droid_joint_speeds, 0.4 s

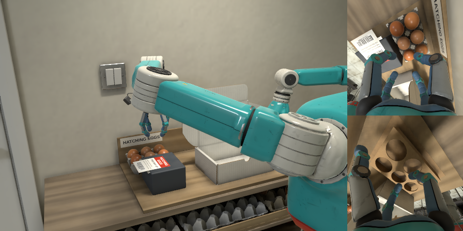R joints 82 52 -71 99 95 -78 -108, 479 -143 944, 3 20 -98, -99 15 0, 126, tips 0 -88 114, 19 0 123, 0 92 112, -19 0 123. L joints 97 55 -86 66 -74 90 42, 576 304 1020, 0 0 -100, 98 21 0, 52, tips 0 32 123, 33 0 123, 0 -33 123, -33 0 123. Torso joints 415. Camera -304 722 1387, 83 -46 -31, -49 -87 -3

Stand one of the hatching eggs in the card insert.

[0.00, 0.00, 0.00, 0.00, 0.00, 0.00, -0.01, 0.00, 0.000, 0.000, 0.000, 0.000, 0.000, 0.000, 0.000, 0.000, 0.000, 0.000, 0.000, 0.000, -0.07, -0.09, -0.06, 0.05, -0.02, -0.14, 0.80, 0.59, 0.000, 0.000, 0.000, 0.000, 0.000, 0.000, 0.000, 0.000, 0.000, 0.000, 0.000, 0.000, 0.000]
